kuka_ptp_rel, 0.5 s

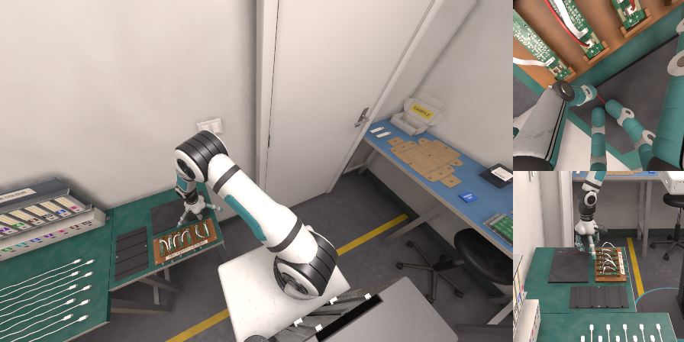R joints -29 56 96 -2 26 30, 540 263 828, 3 0 -100, 100 1 3, 19, tips 0 -18 147, 113 -36 129, 10 14 146, -10 14 147, -113 -37 129. Torso joints 790. Base. Camera 13 158 1731, 58 -26 -77, -40 -92 0

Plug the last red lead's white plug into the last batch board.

PTP_REL {A1 -0.07, A2 0.55, A3 -0.08, A4 -0.03, A5 -0.46, A6 0.11}
GRIP(16.0)
SET_thumb({thumb_x 0.0, thumb_y 2.0, thumb_z -0.5})
SET_index({index_x -1.5, index_y 0.0, index_z 1.0})
SET_middle({middle_x -0.4, middle_y -1.0, middle_z -0.5})
SET_ring({ring_x 1.2, ring_y -2.0, ring_z -0.3})
